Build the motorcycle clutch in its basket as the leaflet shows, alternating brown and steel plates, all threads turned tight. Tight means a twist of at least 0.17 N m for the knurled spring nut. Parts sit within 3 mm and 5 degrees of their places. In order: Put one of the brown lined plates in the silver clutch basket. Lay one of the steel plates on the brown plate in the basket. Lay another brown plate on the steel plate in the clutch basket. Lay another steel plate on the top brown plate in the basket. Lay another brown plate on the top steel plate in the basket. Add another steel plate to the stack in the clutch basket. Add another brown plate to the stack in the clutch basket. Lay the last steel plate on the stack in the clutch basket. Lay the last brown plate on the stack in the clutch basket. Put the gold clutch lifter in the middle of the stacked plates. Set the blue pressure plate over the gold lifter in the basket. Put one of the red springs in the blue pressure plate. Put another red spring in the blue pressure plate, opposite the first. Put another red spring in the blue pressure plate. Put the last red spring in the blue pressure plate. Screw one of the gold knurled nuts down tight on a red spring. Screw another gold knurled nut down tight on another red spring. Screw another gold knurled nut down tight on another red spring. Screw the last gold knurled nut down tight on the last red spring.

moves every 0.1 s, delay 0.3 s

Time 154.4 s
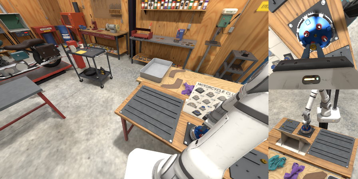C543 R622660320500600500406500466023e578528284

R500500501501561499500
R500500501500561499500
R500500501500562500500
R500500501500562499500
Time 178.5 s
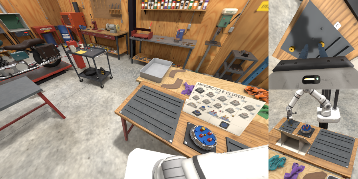C543 R676677267500600500479500598035e615549261

R500510500500500501500
hold
hold
R500502500
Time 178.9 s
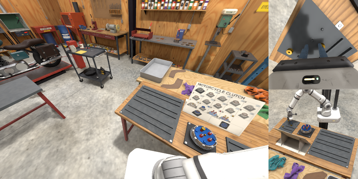C543 R676680268501600501479499598035e617550261

R500495501
R500490509497500500500
R500489517
R500496520
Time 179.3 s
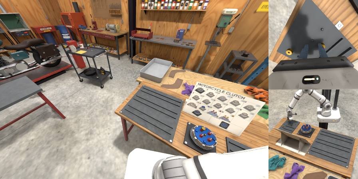C543 R676680267500600501479499598035e616550261

R500505517499500500500
R500511510
R500515504
R500516500
